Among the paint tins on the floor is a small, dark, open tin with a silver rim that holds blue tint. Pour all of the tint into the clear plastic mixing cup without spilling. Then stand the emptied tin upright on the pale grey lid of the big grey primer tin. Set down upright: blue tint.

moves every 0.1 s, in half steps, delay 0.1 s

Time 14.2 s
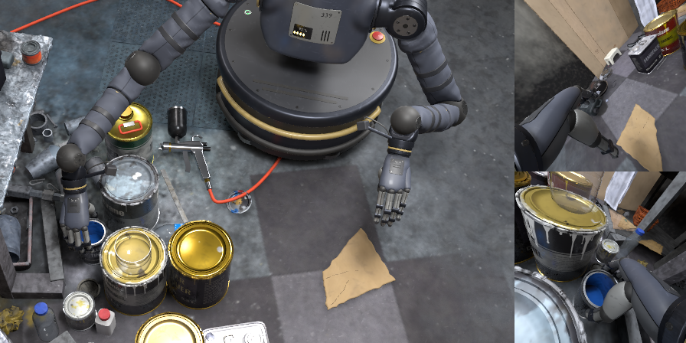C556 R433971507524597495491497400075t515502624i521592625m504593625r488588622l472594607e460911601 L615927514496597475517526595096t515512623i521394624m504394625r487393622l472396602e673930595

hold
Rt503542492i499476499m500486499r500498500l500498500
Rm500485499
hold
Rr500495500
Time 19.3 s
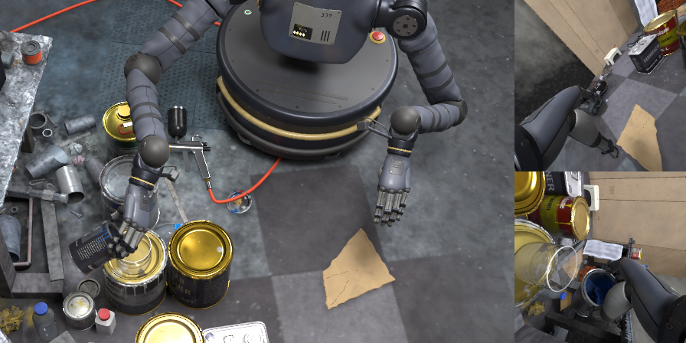C556 R453913474428559464543498410072t515506625i522592625m504593625r488586622l472588609e461899589 L615927514496597475517526595096t515512623i521394624m504394625r487393622l472396602e673930595

R510506506490498520500
R509506505490498520500
R510506506490500520500
R510506506491500518500
R511504504493500519500
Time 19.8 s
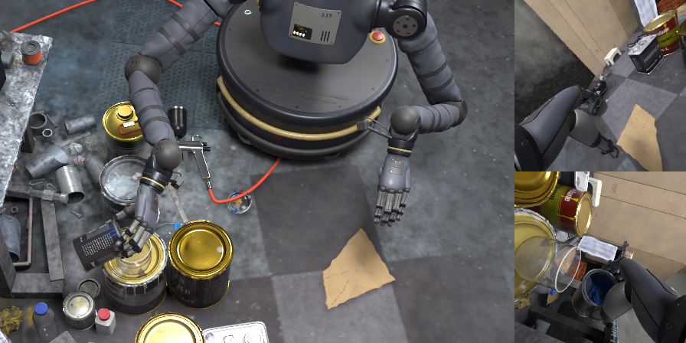C556 R455914475419542459544498410072t516506625i521592625m504593625r488586621l472588609e462904592 L615927514496597475517526595096t515512623i521394624m504394625r487393622l472396602e673930595

R509504505492500521500
R509502505490498520500
R509502505490498520500
R509502504490500520500
R509502504489500522500
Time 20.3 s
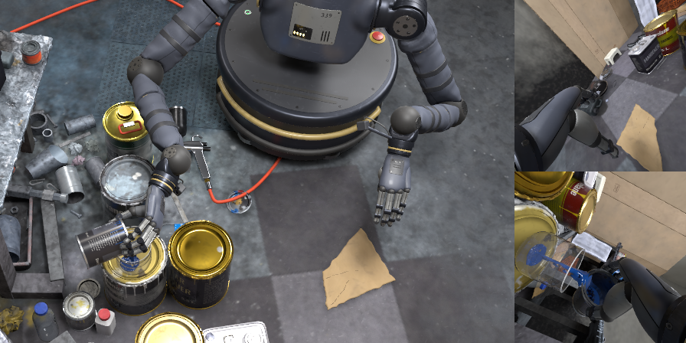C556 R457914476413524456545499411072t516506625i521592625m504593625r488586621l472588609e463908594 L615927514496597475517526595096t515512623i521394624m504394625r487393622l472396602e673930595

R509502505489498522500
R508502507488498525500
R509504505487500527500
R510506506485500528500
R510506506484498530500
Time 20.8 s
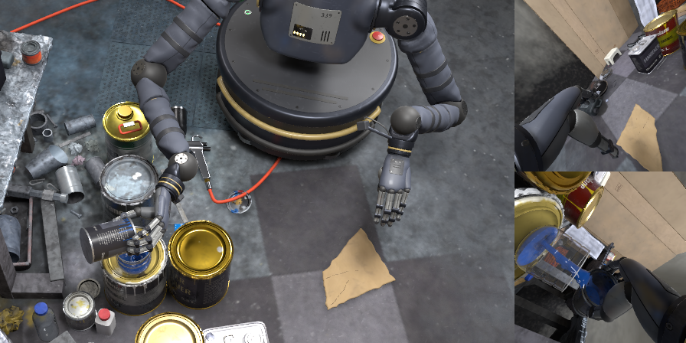C556 R460914477411501454546500411072t515506625i521592625m504593625r488586621l472588609e465912596 L615927514496597475517526595096t515512623i521394624m504394625r487393622l472396602e673930595

R510506506486498531500
R509504505487498527500
R507504505489498522500
R505504504492500514500
R503502503495500509500t502551486r501495500
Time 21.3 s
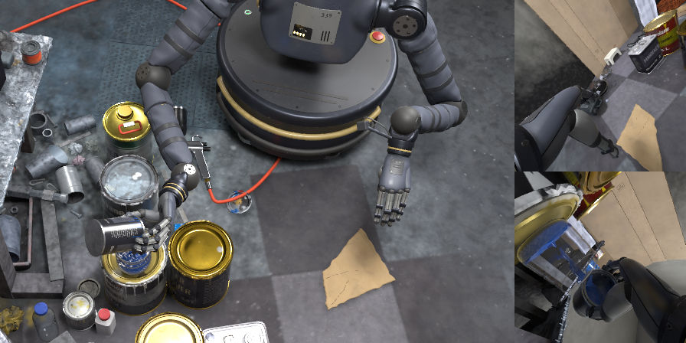C556 R462914478415474454547501412072t515506625i521592625m504593625r488586621l472588609e467916598 L615927514496597475517526595096t515512623i521394624m504394625r487393622l472396602e673930595

hold
R499500502
R500500500499500502500r501493500
hold
R502502501
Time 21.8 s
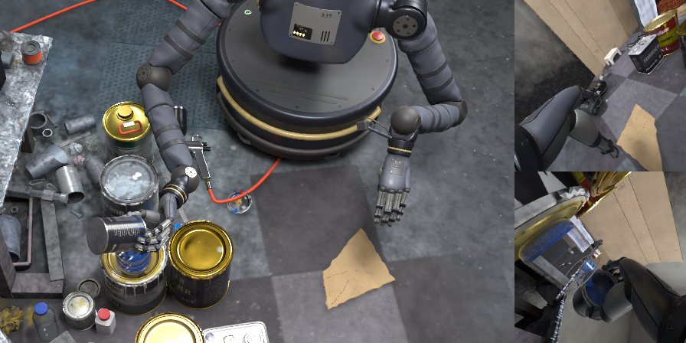C556 R463914478416469455547501412072t515506624i521592625m504593625r488586622l472588609e468917598 L615927514496597475517526595096t515512623i521394624m504394625r487393622l472396602e673930595

R501500503499500502500
hold
R499500502
R502502501497500501500
hold
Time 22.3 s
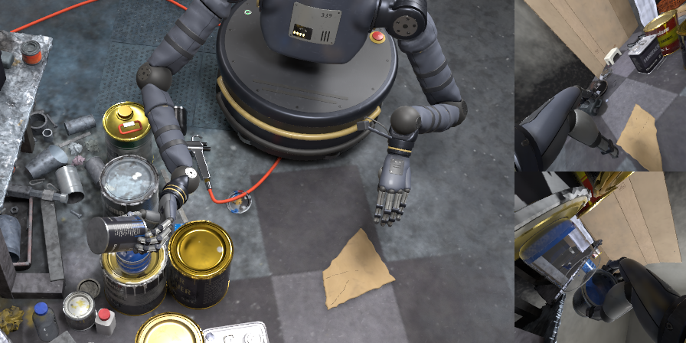C556 R463914478417468455547501412072t515506624i521592625m504593625r488586622l472588609e468917598 L615927514496597475517526595096t515512623i521394624m504394625r487393622l472396602e673930595

R499500502499500502500
R499500502
R499500502499500502500
hold
R499500502499500502500
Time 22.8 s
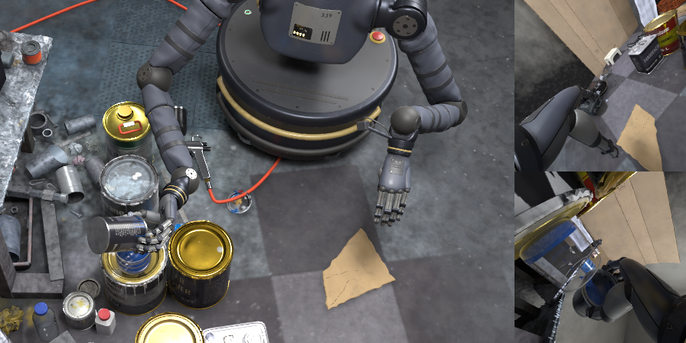C556 R463914478417466455547501412072t515506624i521592625m504593625r488586622l472588609e468917598 L615927514496597475517526595096t515512623i521394624m504394625r487393622l472396602e673930595

R502502501
R502502501499500502500
hold
R499500502497500501500
R499500502497500503500
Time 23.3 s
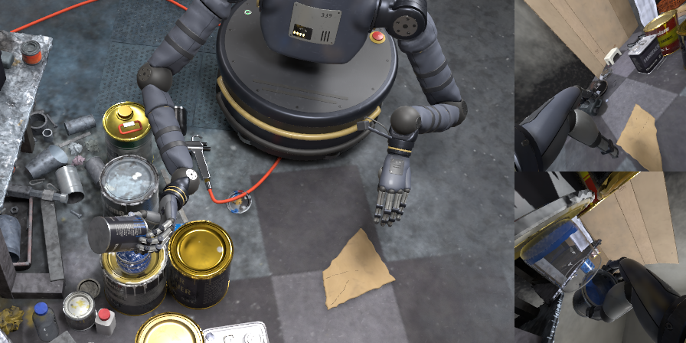C556 R463914478418465455547501412072t515506624i521592625m504593625r488586622l472588609e468917597 L615927514496597475517526595096t515512623i521394624m504394625r487393622l472396602e673930595

hold
hold
R502500501499500502500
hold
hold
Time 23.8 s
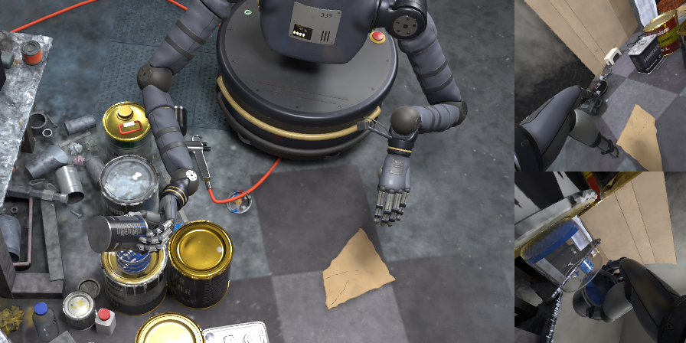C556 R463914478418463456547501412072t515506624i521592625m504593625r488586622l472588609e468917597 L615927514496597475517526595096t515512623i521394624m504394625r487393622l472396602e673930595

hold
hold
hold
hold
hold
